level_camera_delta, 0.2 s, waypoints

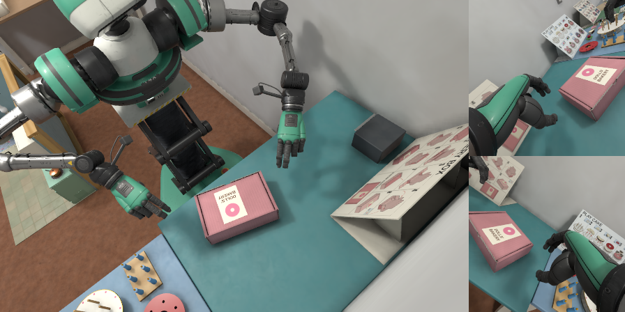R -343 717 341, 29 95 -6, 70 -26 -66, 50, tips 15 14 124, 23 79 125, 6 79 125, -10 40 66, -21 39 60. L 17 726 475, -15 94 -30, 10 32 94, 50, tips 15 -15 125, 23 -79 125, 6 -79 125, -10 -40 66, -21 -40 59. Camera 1633, -14 82 56, 98 17 0

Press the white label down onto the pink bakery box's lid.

R500501498500500500501t500500500i500500500m500500500r500500500l500500499 L525489495508508503499t500500500i500500500m500501500r500501500l500500500
